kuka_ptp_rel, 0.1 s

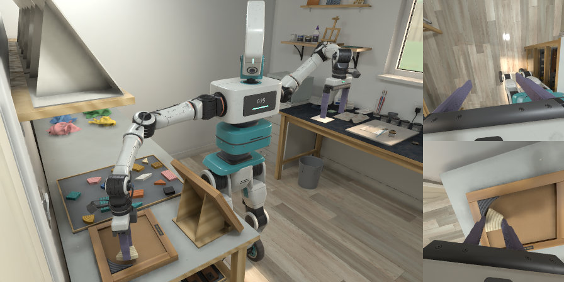R joints 89 86 -112 53 -76 72 80, 317 -728 69, 0 0 -100, -91 41 0, 47. L joints -12 130 37 114 -46 91 -138, 339 280 382, 0 0 -100, 0 -100 0, 128. Torso joints 398. Base. Camera 1079 -902 804, -76 51 -41, 56 83 1

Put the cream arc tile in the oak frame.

R: PTP_REL {A1 -0.45, A2 -0.37, A3 -0.06, A4 -0.36, A5 0.42, A6 -0.27, A7 0.04}
R: GRIP(37.5)
L: PTP_REL {A1 -0.05, A2 0.01, A3 -0.01, A4 0.00, A5 -0.03, A6 -0.04, A7 0.00}
